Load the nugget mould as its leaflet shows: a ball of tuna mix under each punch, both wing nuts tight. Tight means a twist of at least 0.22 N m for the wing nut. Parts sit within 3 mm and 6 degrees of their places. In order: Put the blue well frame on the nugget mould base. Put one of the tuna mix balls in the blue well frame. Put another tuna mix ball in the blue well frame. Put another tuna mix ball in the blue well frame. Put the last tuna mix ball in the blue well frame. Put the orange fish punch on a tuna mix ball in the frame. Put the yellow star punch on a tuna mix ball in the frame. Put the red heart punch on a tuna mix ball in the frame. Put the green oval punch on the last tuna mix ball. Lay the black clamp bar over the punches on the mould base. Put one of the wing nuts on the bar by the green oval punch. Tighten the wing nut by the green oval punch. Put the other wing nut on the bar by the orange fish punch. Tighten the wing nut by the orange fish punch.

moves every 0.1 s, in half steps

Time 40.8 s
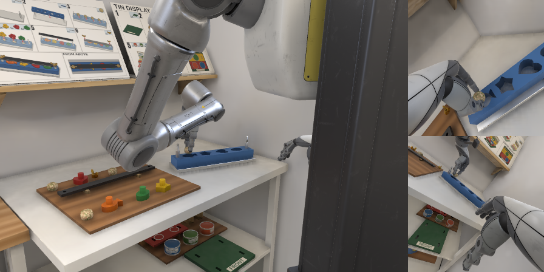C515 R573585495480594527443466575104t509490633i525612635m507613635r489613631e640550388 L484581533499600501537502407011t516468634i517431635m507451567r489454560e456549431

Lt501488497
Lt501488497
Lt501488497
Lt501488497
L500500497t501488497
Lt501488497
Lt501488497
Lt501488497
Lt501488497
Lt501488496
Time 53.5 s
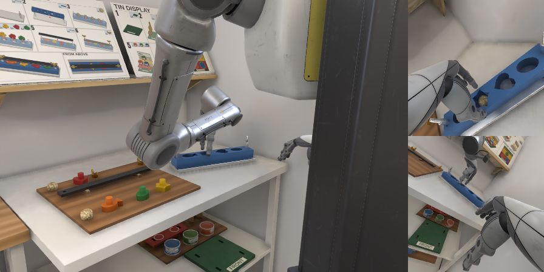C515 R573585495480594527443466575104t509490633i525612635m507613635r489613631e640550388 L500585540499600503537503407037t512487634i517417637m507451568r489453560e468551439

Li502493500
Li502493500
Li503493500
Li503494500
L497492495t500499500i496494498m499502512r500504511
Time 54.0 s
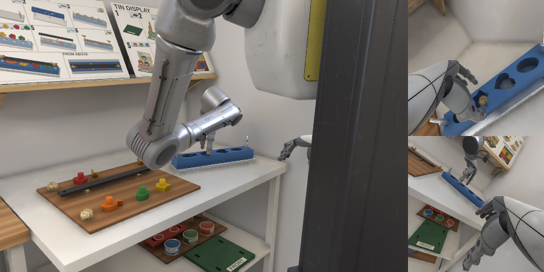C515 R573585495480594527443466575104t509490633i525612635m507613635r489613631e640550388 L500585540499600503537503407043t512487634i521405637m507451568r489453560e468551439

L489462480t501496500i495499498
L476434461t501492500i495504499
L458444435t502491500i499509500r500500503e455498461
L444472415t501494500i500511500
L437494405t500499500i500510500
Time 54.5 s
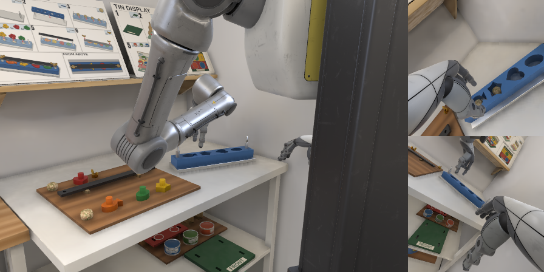C515 R573585495480594527443466575104t509490633i525612635m507613635r489613631e640550388 L492575528499600504537504407030t514478634i516411636m506453580r489457571e460551429

L438502404497500500500i500510500
L439504402t500501500i500505500
L439504405t500499500i500505500e447488399
L438504404t500493499i500509499m500500499r500500499e448480395
L438504404t500499500i500502500m500500501r500499500e454474391
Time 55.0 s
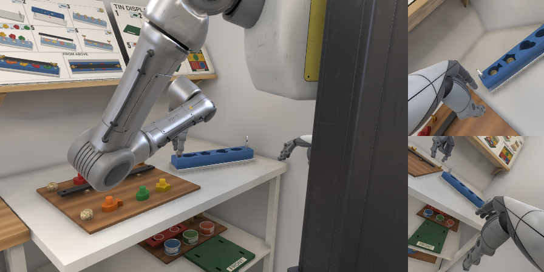C515 R573585495480594527443466575104t509490633i525612635m507613635r489613631e640550388 L475575504499600503537503407024t514477634i517422636m506453580r489457571e447549402

L441506404r500500501e459466388
L439506405t500502500m500500501r500500501e461458387
L439504405
L439504405
L441504406
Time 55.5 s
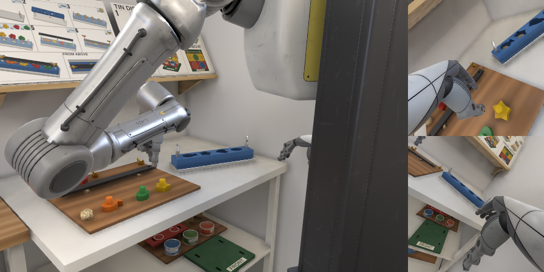C515 R573585495480594527443466575104t509490633i525612635m507613635r489613631e640550388 L460577481499600503537503407023t514477634i517421636m506453580r489457572e437537372

L441504404
L441504404
L441504406e490410399
L441504406
L441504406
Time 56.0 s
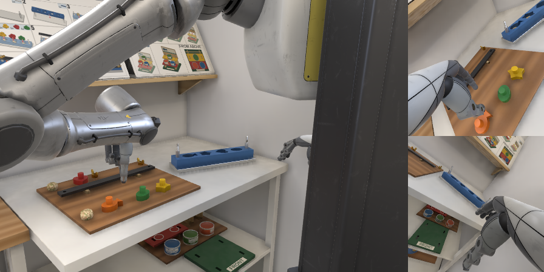C515 R573585495480594527443466575104t509490633i525612635m507613635r489613631e640550388 L442578454500600503537503407023t514477634i517421636m506453580r489457572e434515344

L441506409
L444510412
L454526425
L465538443
L479528469
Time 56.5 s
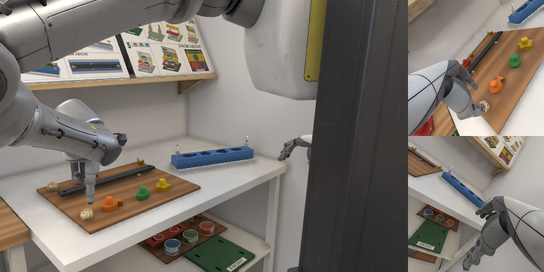C515 R573585495480594527443466575104t509490633i525612635m507613635r489613631e640550388 L429583433499600503537503407023t514477634i517421636m506453580r489457572e440500327

L494510489
hold
hold
hold
hold
L503498503
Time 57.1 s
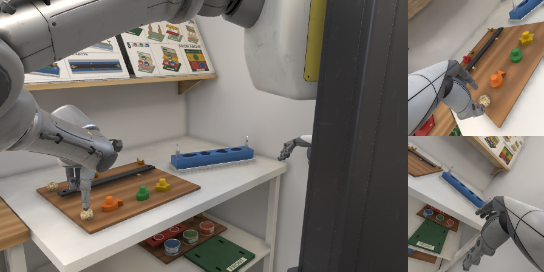C515 R573585495480594527443466575104t509490633i525612635m507613635r489613631e640550388 L428585431499600502537503407023t514477634i517421636m506453580r489457572e441500326

L505498504
L505500504
hold
L502498501
hold
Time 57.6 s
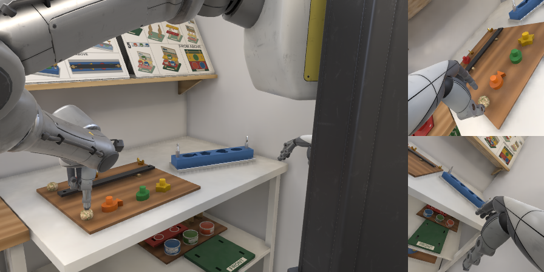C515 R573585495480594527443466575104t509490633i525612635m507613635r489613631e640550388 L428585432499600503537503407023t514477634i517421636m506453580r489457572e441500327

L500508500
L498524499
L498532499
L498532499499500502500
L500522500
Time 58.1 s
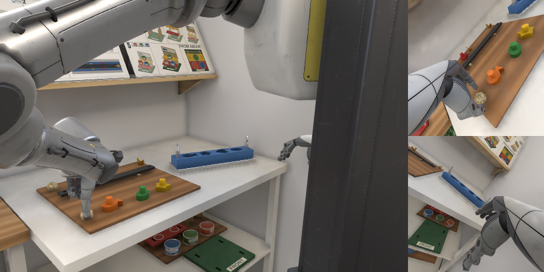C515 R573585495480594527443466575104t509490633i525612635m507613635r489613631e640550388 L427592431499600502537502407023t514477634i517421636m506453580r489457572e442505328

hold
L503500500
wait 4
L500498500
hold
hold
hold
Lt500497501i499504500
Lt501493501i499506500
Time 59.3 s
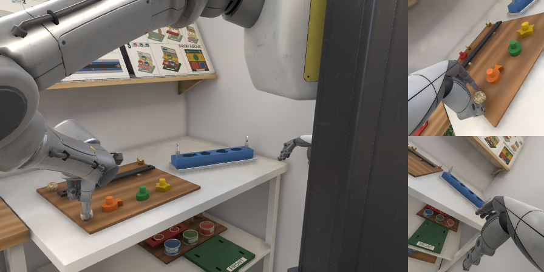C515 R573585495480594527443466575104t509490633i525612635m507613635r489613631e640550388 L427592431499600502537502407023t514477634i517422636m506453580r489457572e443506328

Lt501495500
Lt501494500i500507500
Lt500497499i500505499
Lt501492498i501509498m500499498r500500498
Lt500498499i500505499m500499500r500500499
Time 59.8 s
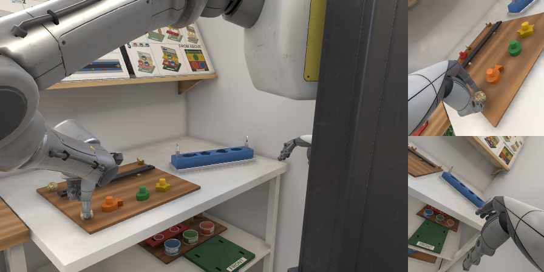C515 R573585495480594527443466575104t509490633i525612635m507613635r489613631e640550388 L427592431499600502537502407012t515470634i516430635m506453580r489457571e443506328

Lt500492498i501509498m500500499r500500498
Lt501488497i502514496m500500497r500500497
Lt501485496i502515496
L508478509t501486496m500500497r500500497
L520442525t501485496i502513496m500500497r500500497
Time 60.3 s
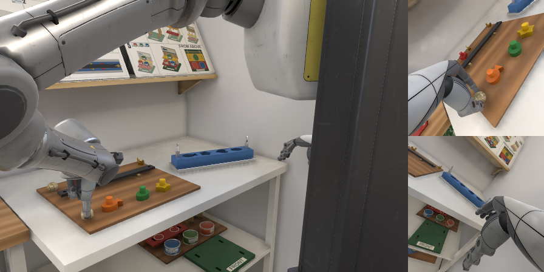C515 R573585495480594527443466575104t509490633i525612635m507613635r489613631e640550388 L428591432499600502537502407010t515469634i516432635m507453576r489457567e442505328

L539432550t501486496m500500497r500500497e463486524
L556452573t501486496i502512496m500500497r500499497e465524546
L566476589t501487497m500500497r500499497e475564566
L570488593t501487497m500500497r500499497e486584578
L570492593t501486496m500500497e493590587
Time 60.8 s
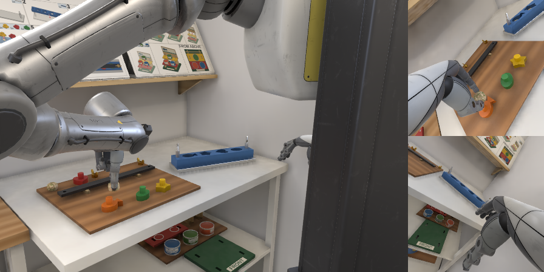C515 R573585495480594527443466575104t509490633i525612635m507613635r489613631e640550388 L442580450498600502538502407010t515469634i517432635m507453571r489455563e436515341

L572492591t501486496m500500497r500499498
L572492591t501486496m500499497
L572494591t501487496r500498499
L572494591t501486496i502513496
L572494591t501486496
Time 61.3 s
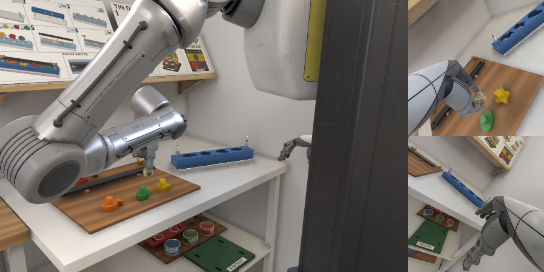C515 R573585495480594527443466575104t509490633i525612635m507613635r489613631e640550388 L460579475498600502537502407011t515469634i517432635m507452568r489453560e440538368

L572494591t501486496e530558618
L572494591t501486496
L570492590t501486496
L570492590t501486496
L570494590t501486496
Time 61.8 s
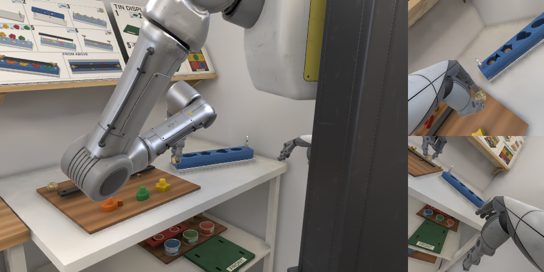C515 R573585495480594527443467575104t509490633i525612635m507613635r489613631e640550388 L478578499498600502537502407011t515469634i517432635m507452568r489453560e450551399

L570494590t501486496e547516607
L572492588t501486496e547508604
L570492587t501486496e551504600
L570494587t501486496e554498597
L569494589t501486496
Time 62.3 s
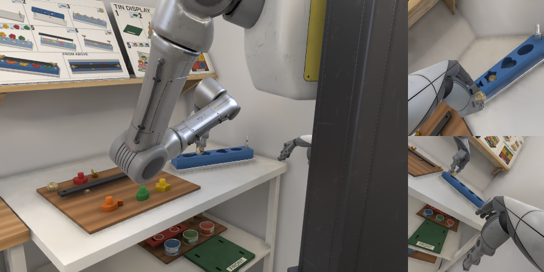C515 R573585495480594527443466575104t509490633i525612635m507613635r489613631e640550388 L497577523498600501537502407011t515469634i517432635m507452568r489453560e464554427

L569494589t501486496
L569496586t501486496e552478587
L562506578t501486496e526466583
L550524564t501486496e504460572
L531528543t501486496e494470550
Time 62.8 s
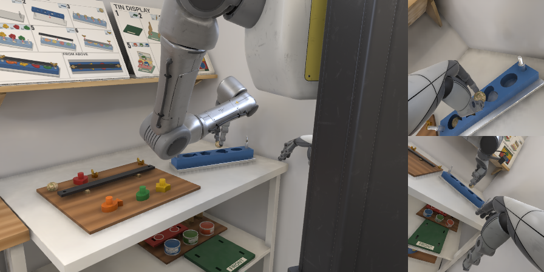C515 R573585496480594527443466575104t509490633i525612635m507613635r489613631e640550388 L514579545498600501537502407011t515469634i517432635m507452568r489453560e474546450

L511516518t501486496e494486522
L500504500t501486496
Lt501486496
Lt501486496
Lt501486496
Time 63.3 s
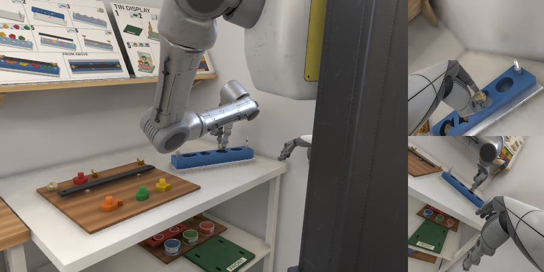C515 R573585495480594527443466575104t509490633i525612635m507613635r489613631e640550388 L515581548498600502537502407011t515469634i517432635m507452568r489453560e474545453

Lt501486496
L497500497t501486496
Lt501486496
Lt501486496
Lt501486496
Lt501486496
Lt501486496
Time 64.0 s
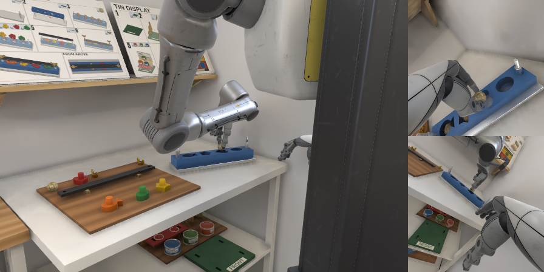C515 R573585495480594527443466575104t509490633i525612635m507613635r489613631e640550388 L515581548498600502537502407011t515469634i517432635m507452568r489453560e473545452

L499506502503500497500t501486496
L497512503504500495500t501486496
L497516500t501486496
L498514499501500498500t501486496
L500508497t501486496
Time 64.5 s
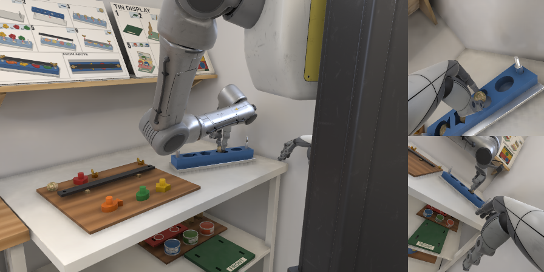C515 R573585495480594527443466575104t509490633i525612635m507613635r489613631e640550388 L515585548501600503537503407011t515469634i517432635m507452568r489453560e473546451

L500502497t501486496
Lt501486496
Lt501486496
Lt501486496
Lt501486496
Lt501486496
L500496497t501486496
Lt501486496
Lt501486496
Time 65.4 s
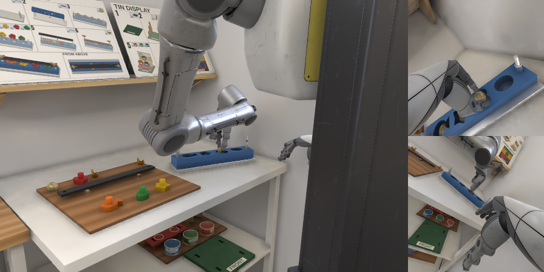C515 R573585495480594527443466575104t509490633i525612635m507613635r489613631e640550388 L515585548501600504537503407011t515469634i517432635m507452568r489453560e473546451

Lt501486496
Lt501486496
Lt498511501i499497500
Lt498512501i499493501
Lt498512500
Lt498512500i499493501
Lt498510499i501493501
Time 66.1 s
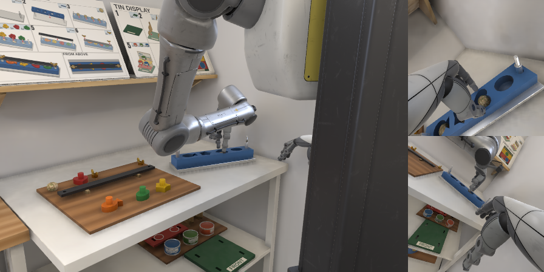C515 R573585495480594527443466575104t509490633i525612635m507613635r489613631e640550388 L515585548501600504537503407027t513482634i516425636m507452568r489453560e473546451

Lt499506500i501493501
Lt500501500i502493501
Li502493501
Li502493500
Li502493500
